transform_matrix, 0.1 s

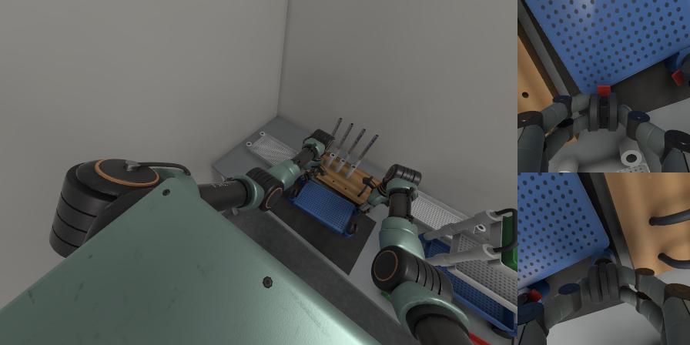R 623 -134 76, 0 0 -100, 92 -38 0, 23, tips 0 -19 145, 12 20 146, -12 22 146. L 617 139 77, 0 0 -100, -87 49 0, 23, tips 0 20 145, 12 -20 146, -12 -20 146. Base. Head 37 55. Camera 112 43 768, 45 35 -82, 61 -79 0
right matrix: 0.383 0.924 -0.001 0.623 0.924 -0.383 -0.003 -0.134 -0.003 0.000 -1.000 0.076; gripper: 0.023; thumb: 0.000 -0.019 0.145; index: 0.012 0.020 0.146; middle: -0.012 0.022 0.146
left matrix: -0.493 -0.870 0.002 0.617 -0.870 0.493 0.000 0.139 -0.001 -0.001 -1.000 0.077; gripper: 0.023; thumb: 0.000 0.020 0.145; index: 0.012 -0.020 0.146; middle: -0.012 -0.020 0.146
base: 0.000 0.000 0.000
head: 0.653 0.960

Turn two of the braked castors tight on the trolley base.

right matrix: 0.769 0.639 0.001 0.620 0.639 -0.769 0.000 -0.131 0.001 0.000 -1.000 0.076; gripper: 0.009; thumb: 0.000 -0.006 0.140; index: 0.012 0.010 0.143; middle: -0.012 0.010 0.143
left matrix: -0.858 -0.514 0.001 0.615 -0.514 0.858 0.000 0.143 0.000 -0.001 -1.000 0.077; gripper: 0.008; thumb: 0.000 0.007 0.140; index: 0.012 -0.010 0.143; middle: -0.012 -0.010 0.144
